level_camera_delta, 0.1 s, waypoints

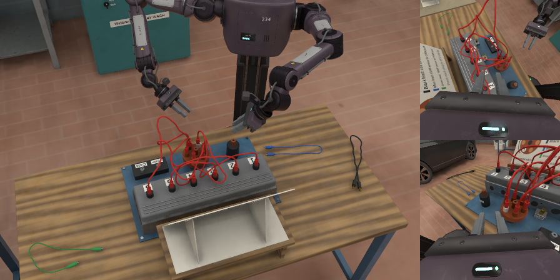R -91 1410 1372, 76 45 -47, -53 0 -85, 23. L 102 1211 1108, -64 76 13, 20 0 98, 23. Base. Camera 1590, 1 76 65, 100 -1 0

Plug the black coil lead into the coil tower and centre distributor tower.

R499501498499500499500 L498502498501500500500 B420519499
